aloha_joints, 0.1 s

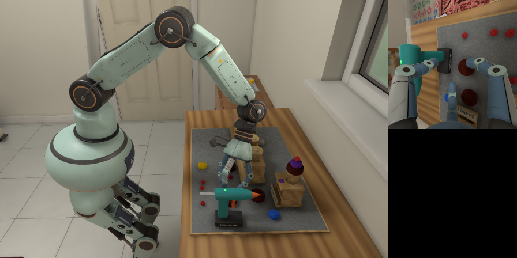R joints 12 41 94 -35 57 -42, 425 -230 854, -32 -45 -83, 48 68 -55, 62, tips 0 -39 147, 33 20 147, -33 19 146. Torso joints 259. Base. Camera 305 -843 1487, 1 83 -56, 100 -3 -3
[0.215, 0.714, 1.636, -0.615, 0.986, -0.734, 0.43, 0.000, -0.039, 0.147, 0.033, 0.020, 0.147, -0.033, 0.019, 0.146, 0.259, 0.000, 0.000, 0.000]

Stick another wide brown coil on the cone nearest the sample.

[0.340, 0.668, 1.683, -0.273, 0.784, -0.944, 0.44, 0.000, -0.040, 0.147, 0.034, 0.020, 0.147, -0.034, 0.020, 0.146, 0.259, 0.000, 0.000, 0.000]
